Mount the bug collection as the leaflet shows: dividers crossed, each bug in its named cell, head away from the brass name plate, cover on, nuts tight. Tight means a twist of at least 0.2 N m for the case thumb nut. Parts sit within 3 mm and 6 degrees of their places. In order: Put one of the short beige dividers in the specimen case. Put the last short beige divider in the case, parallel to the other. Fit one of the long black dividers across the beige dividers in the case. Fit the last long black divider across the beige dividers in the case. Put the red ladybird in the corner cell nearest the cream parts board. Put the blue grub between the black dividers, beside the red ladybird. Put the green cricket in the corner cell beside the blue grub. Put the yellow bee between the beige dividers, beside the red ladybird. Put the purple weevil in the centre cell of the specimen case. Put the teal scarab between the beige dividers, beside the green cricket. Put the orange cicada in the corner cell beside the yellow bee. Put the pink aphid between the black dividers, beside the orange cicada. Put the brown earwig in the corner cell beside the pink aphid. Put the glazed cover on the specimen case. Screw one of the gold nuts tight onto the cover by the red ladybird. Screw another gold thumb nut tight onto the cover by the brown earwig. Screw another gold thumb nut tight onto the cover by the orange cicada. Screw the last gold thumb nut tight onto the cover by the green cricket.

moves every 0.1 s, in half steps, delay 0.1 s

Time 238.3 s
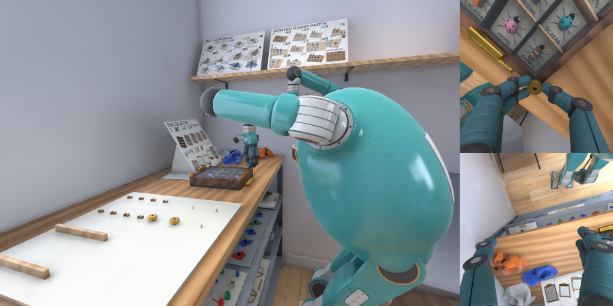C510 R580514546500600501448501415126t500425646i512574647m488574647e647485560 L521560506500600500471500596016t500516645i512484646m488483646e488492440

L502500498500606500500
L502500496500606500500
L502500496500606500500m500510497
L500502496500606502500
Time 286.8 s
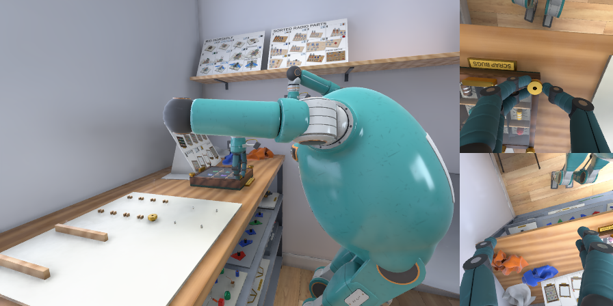C510 R580514546500600501448501414126t500425646i512574647m488574647e647484560 L506560461499600502469502405016t500517645i512484646m488483647e470501395

hold
L498502500500496500500t500490496i500508497m500509496
L498500500500492500500t500497499i500503499m500503499
L498500498500484500500t500501500i500499500m500499500
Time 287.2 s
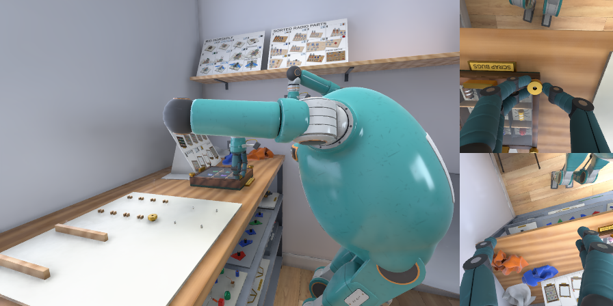C510 R580514546500600501448501415126t500425646i512574647m488574647e647484560 L506560461499600502465502406016t500517645i512484646m488483647e470502395

L500500500500470500500t500502500i500498500m500498500
L500500500498440500500t500503500i500497500m500498500e500490504
L500500500500410498500t500504500i500497500m500497500
L502500500500396500500t500503500i500497500
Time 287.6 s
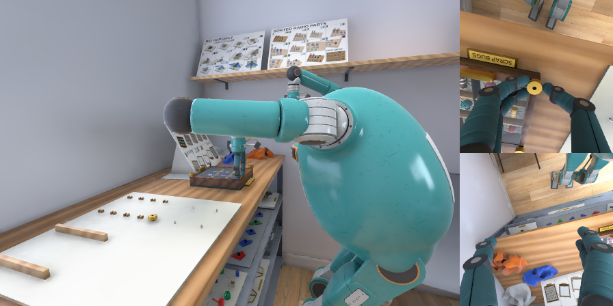C510 R580514546500600501448501415126t500425646i512574647m488574647e647484560 L506560461498600501490501401022t500519645i512481646m488480647e470501396

L502500500500394500500
L502500502500394500500t500501500i500499500e501492506
L500500502500394498500
L500500502500394500500t500501500
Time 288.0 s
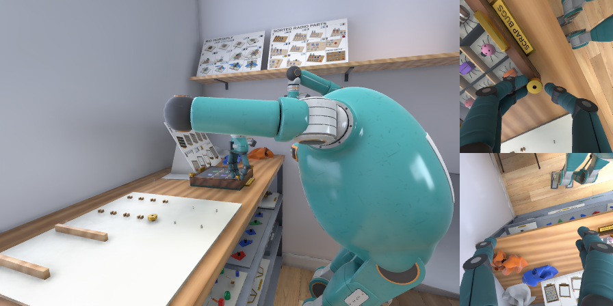C510 R580514546500600501448501414126t500425646i512574647m488574647e648484560 L506560461498600500555502417027t500522645i512478646m488478647e470500397

L500500502500394500500
L500500502500394500500e500490502
L500500502500394500500t500501500i500499500
L500498502500394500500
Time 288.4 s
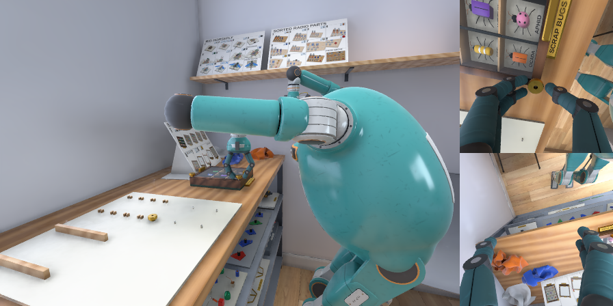C510 R580514546500600501448501414126t500425646i512574647m488574647e648484560 L507560462498600499598501481028t500523645i512478646m488478647e470498398

L500500502500394500500
L498500502500394500500e500492498
L498500502500394500500
L498500502500396500500
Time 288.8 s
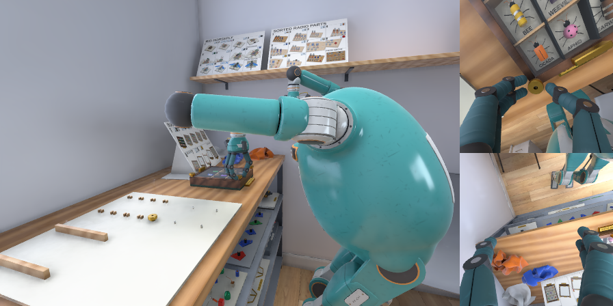C510 R580514546500600501448501414126t500425646i512574647m488574647e647485560 L507560462500600498576502565029t500523645i512477646m488478647e470497398

L498500500500396498500
L498500498500394498500e501488492
L498500498500394500500
L500500500500394500500
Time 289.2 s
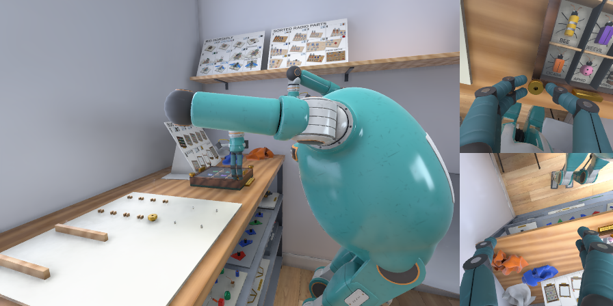C510 R580514546500600501448501414126t500425646i512574647m488574647e647485560 L506560462502600498507502600029t500524645i512477646m488478647e470496397

L500500500500394500500
L498500498500394500500
L498500498500394500500e501488494
L500500498500394498500
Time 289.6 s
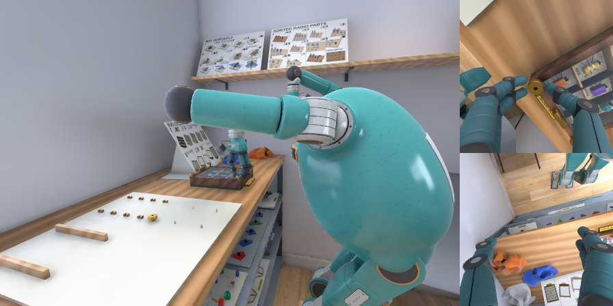C510 R580514546500600501448501414126t500425646i512574647m488574647e647485560 L506560462502600500433501575029t500524645i512477646m488478647e471494396

L500500500500394498500
L500500500500394500500
L500500498498394500500e502486498
L500500498500396498500
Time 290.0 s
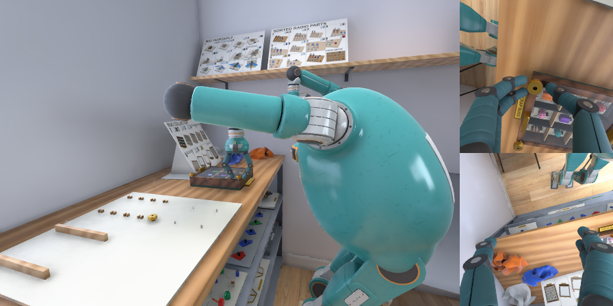C510 R580514546500600501448501415126t500425646i512574647m488574647e647485560 L506560462501600502400501504029t500524645i512477646m488478647e471493395

L500500498500402500500
L500500498500438500500
L500500500500478500500
L500500500
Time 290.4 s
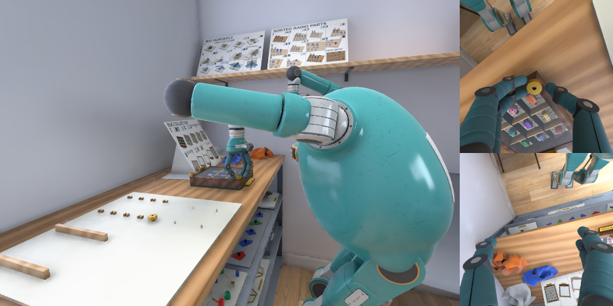C510 R580514546500600501448501414126t500425646i512574647m488574647e647484560 L506560461500600502418501442029t500524645i512477646m488478647e471491395

hold
Lt500497500i500504500m500505499
L502500502498502498500t500496500i500505500m500506499
L502498502494504499500m500505500
L502498502496506500500t500496500i500505500m500504500
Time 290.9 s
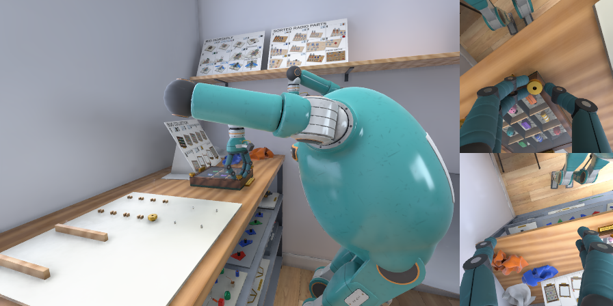C510 R580514546500600501448501414126t500425646i512574647m488574647e648484560 L506560462501600501419501442023t500521645i512481646m488482646e471491395

L500500500498506500500t500496500i500505500m500499500
L500500500500514500500t500501500i500505500
L500500500500528500500t500498499i500502499m500504499
L498500500500560500500t500492497i500506497m500508498e500500500
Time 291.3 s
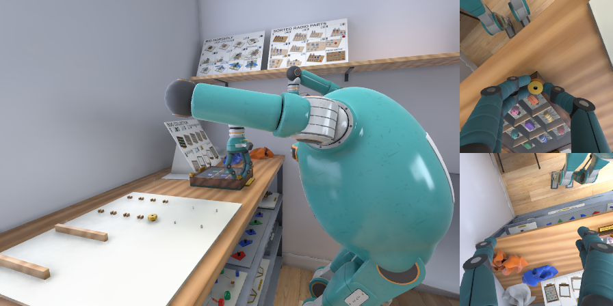C510 R580514546500600501448501414126t500425646i512574647m488574647e648484560 L506560462501600500414500450020t500520645i512483647m488481647e471491397

L498500502500590500500
L498500502502602502500t500491497i500506498m500508498
L500500502502604502500t500490496i500507497m500509497
L500500502500606500500t500489496i500508497m500510497e501504506
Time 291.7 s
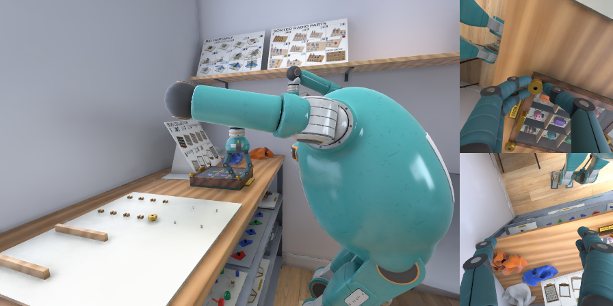C510 R580514546500600501448501414126t500425646i512574647m488574647e648484560 L506560462500600500401500513017t500518645i512484646m488483647e471492397

L500500502500606500500t500487495i500509497m500511496
L502500502500606500500i500509497m500512496
L502500502500606502500
L502500502500606502500e501504506
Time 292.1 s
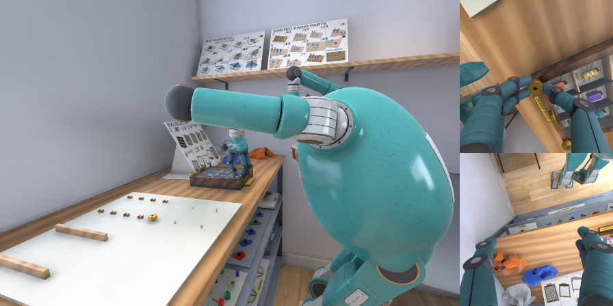C510 R580514546500600501448501415126t500425646i512574647m488574647e647484560 L506560462500600499440500580016t500518645i512485646m488484646e471494397

L504500502500606500500
L504500502500606500500
L504500500500606500500
L504500500500606500500e498502496
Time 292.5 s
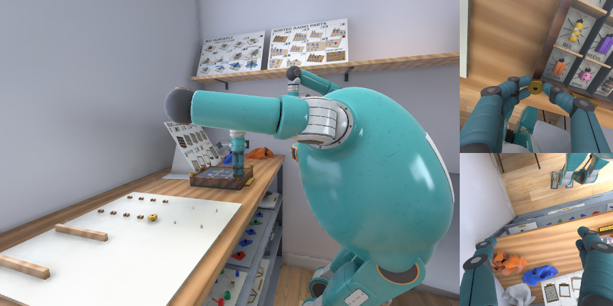C510 R580514546500600501448501414126t500425646i512574647m488574647e647484560 L506560462499600500515500599016t500518645i512485646m488484646e471495398

L504500500500606500500
L504500498500606500500
L504500498500606500500
L502500498500606500500e500502498
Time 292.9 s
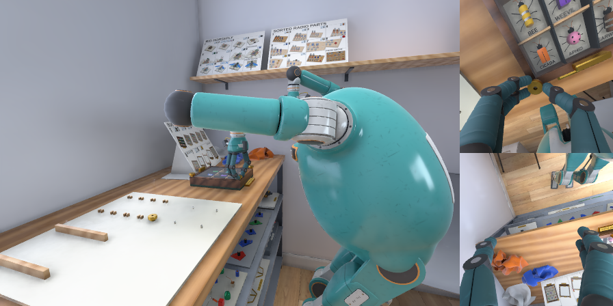C510 R580514546500600501448501415126t500425646i512574647m488574647e647485560 L507560462499600500581500559016t500518645i512485646m488484646e470497397

L502500496500606500500
L502500496500606500500
L502500496500606500500
L500500496500606500500e500504496
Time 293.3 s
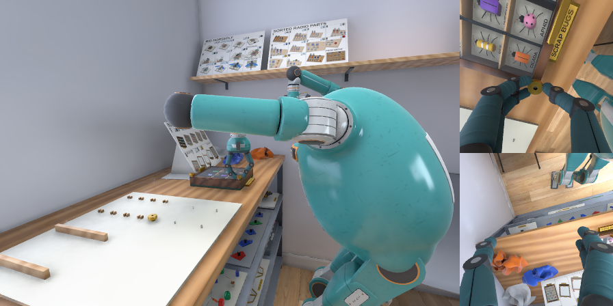C510 R580514546500600501448501415126t500425646i512574647m488574647e647485560 L507560462500600500599500483016t500518645i512485646m488484646e470498397

L500502496500606500500
L500500496500604500500
L498500496500604500500
L498502496500606500500e500502498
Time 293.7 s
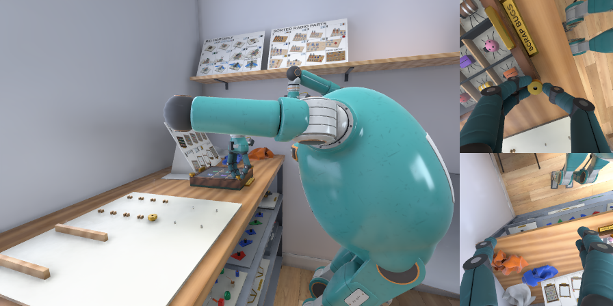C510 R580514546500600501448501414126t500425646i512574647m488574647e648484560 L507560462500600501557500418016t500517645i512485646m488484647e470500396

L498500498500606500500
L498500498500606500500
L498502498500598502500
L498500500500562502500
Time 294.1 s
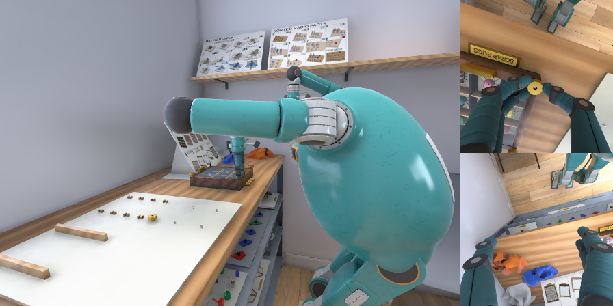C510 R580514546500600501448501414126t500425646i512574647m488574647e647485560 L507560462501600500482501402016t500517645i512485646m488484647e470501396

L498500500
hold
hold
Lt500493498i500504499m500506498
L498500500500494500500t500501500i500501500m500501500
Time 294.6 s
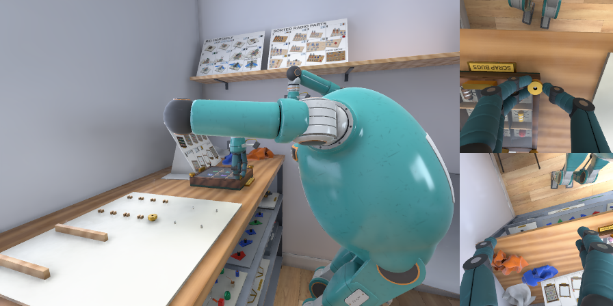C510 R580514546500600501448501415126t500425646i512574647m488574647e647485560 L506560462500600500465500406016t500517645i512485646m488484647e470502396

L498500500500486500500t500502500i500499500m500499500
L500500500500472500500t500503500i500497500m500497500e500494498
L500500498500440500500t500503500i500496500m500496500
L500500500500410498500
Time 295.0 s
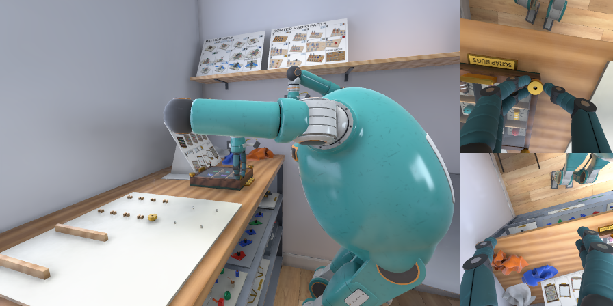C510 R580514546500600501448501415126t500425646i512574647m488574647e647485560 L506560461500600500481500402022t500520645i512482647m488481647e470501396

L502500500500396498500t500501500e502490502
L502500500500394500500
L502500502500394500500t500501500i500498500m500499500
L502500502500394498500
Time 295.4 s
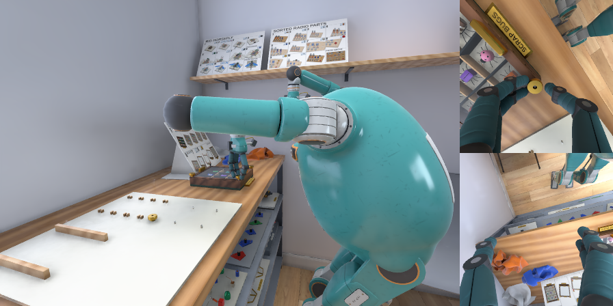C510 R580514546500600501448501414126t500425646i512574647m488574647e647484560 L507560461500600501555501416026t500522645i512480647m488478647e470500396

L502498502500394498500i500498500e500492500
L500500502500394500500t500501500
L500500502500394500500
L500500502500394500500e500490500
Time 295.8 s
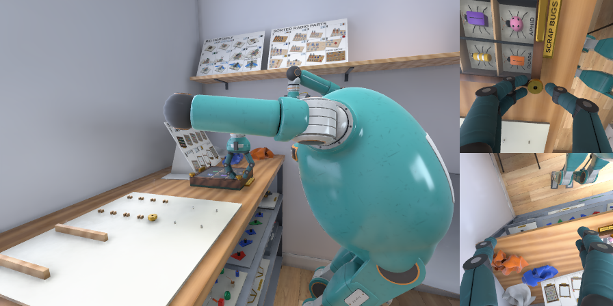C510 R580514546500600501448501414126t500425646i512574647m488574647e647485560 L507560462500600501598500481028t500523645i512478647m488478647e470499397

L500500502500394498500
L500500500500394498500
L500500500500394500500
L498500502498394500500e503488506
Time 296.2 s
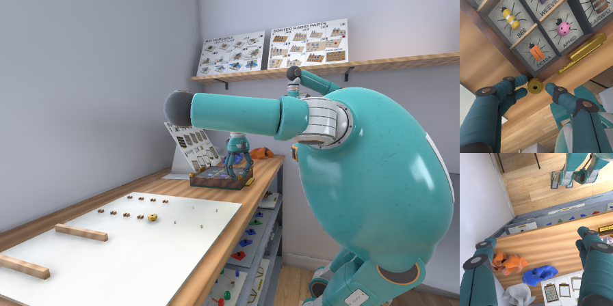C510 R580514546500600501448501414126t500425646i512574647m488574647e647485560 L507560462500600501582500557029t500523645i512478647m488478647e470497397

L498500502498394500500
L498500502500394500500
L498500500500394500500
L498500500500394500500
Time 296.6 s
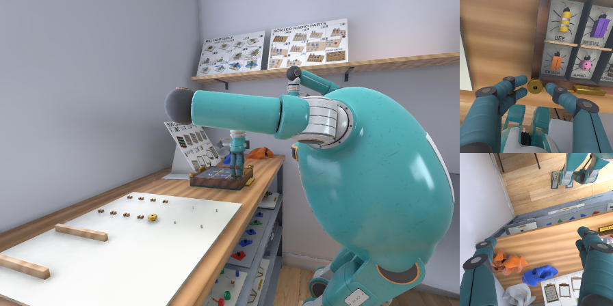C510 R580514546500600501448501414126t500425646i512574647m488574647e648484560 L507560462499600500517500599029t500523645i512478647m488478647e471496398

L498500500500394500500e500488496
L498500500500394500500
L500500498500394500500
L500498498500394500500
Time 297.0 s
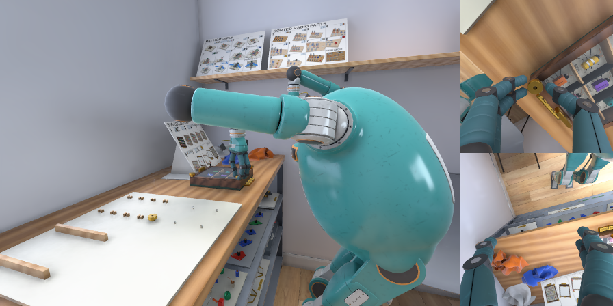C510 R580514546500600501448501414126t500425646i512574647m488574647e647485560 L506560462500600499441500581029t500523645i512478647m488478647e471494397

L498500498500394500500e502488498
L498500498500396498500
L500500498500394498500
L500500498500394500500
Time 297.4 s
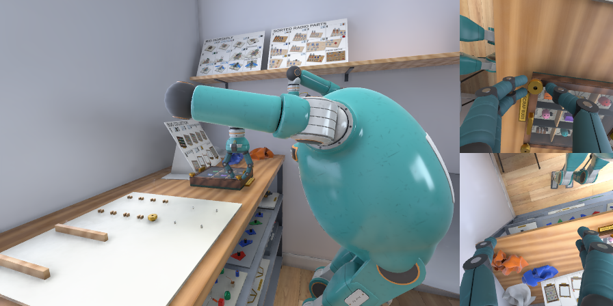C510 R580514546500600501448501415126t500425646i512574647m488574647e647485560 L506560462500600499401500515029t500523645i512478647m488478647e471492397

L500500500500394500500
L500500500500402500500e502488498
L502500500500438500500
hold
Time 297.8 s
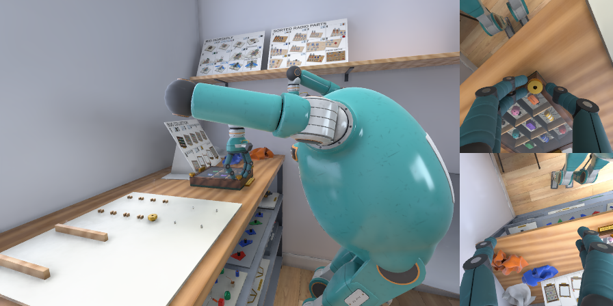C510 R580514546500600501448501415126t500425646i512574647m488574647e647485560 L506560462500600500417500444029t500523645i512478647m488478647e471491396

L500500500
hold
Lt500497500i500504500m500505499
L500500498t500496500i500505500m500506499
L498502498500504500500t500496500i500505500m500506500
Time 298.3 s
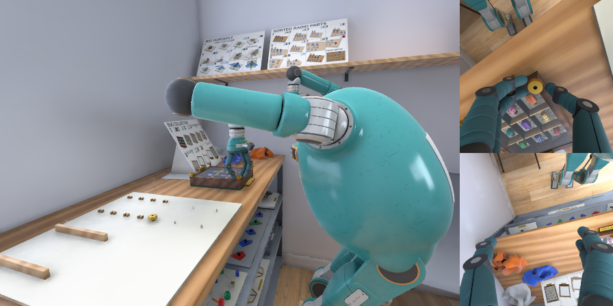C510 R580514546500600501448501414126t500425646i512574647m488574647e647485560 L506560462500600500419500441028t500523645i512478647m488478647e471490397

Lt500496500i500505500m500501500
L498500500500506500500t500496500i500501500m500499500
L498500500500514500500t500499501
L500500500500528500500t500496498i500505498m500506498
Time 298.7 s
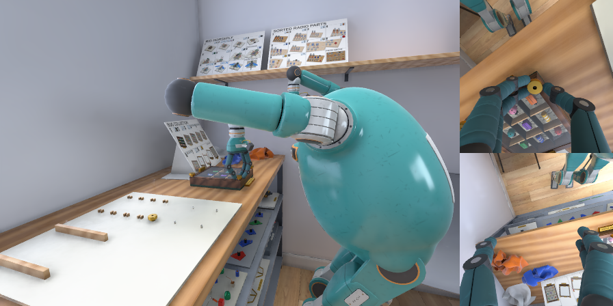C510 R580514546500600501448501414126t500425646i512574647m488574647e647485560 L506560462500600500417500444020t500518645i512482647m488481647e471490396

L500500500500560500500t500492497i500510497m500510497
L500502500500590500500i500509497
L498500500500602502500t500492497i500509497e500502502
L498500500500606502500t500490496i500509497m500509497
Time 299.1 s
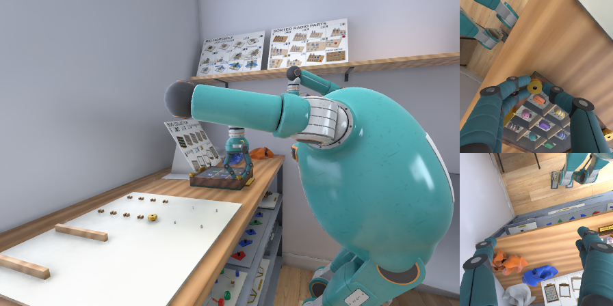C510 R580514546500600501448501415126t500425646i512574647m488574647e647485560 L506560462501600500401500483017t500517645i512483646m488483646e471492396

L500500500500606500500t500489495i500510496m500510497
L500500500500606500500t500487495i500511496m500511497
L500500500500606500500m500511496e500504504
L500500500500606502500
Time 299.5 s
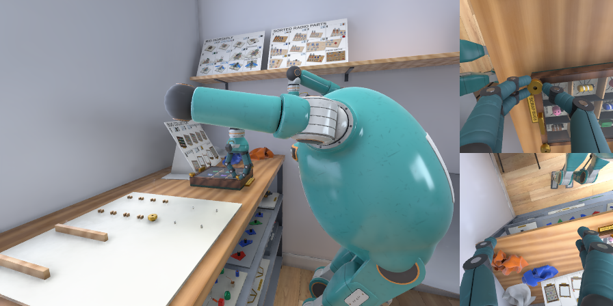C510 R580514546500600501448501414126t500425646i512574647m488574647e648484560 L506560462500600500419500559017t500517645i512484646m488483646e471494397

L500500500500606502500
L500500500500606500500
L500500498500606500500e500504500
L500500498500604500500
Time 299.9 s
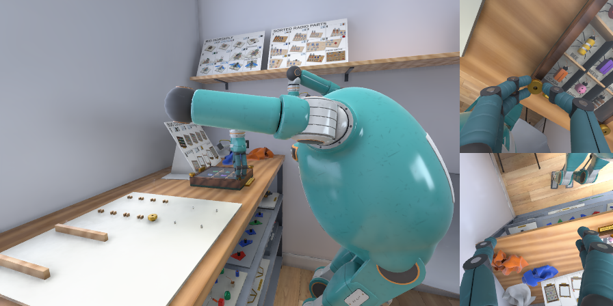C510 R580514546500600501448501414126t500425646i512574647m488574647e647484560 L506560462500600500485500599016t500517645i512484646m488484646e471495397

L500500498502604500500
L500500498502606500500
L500500498500606502500e500502500
L500500498500606502500
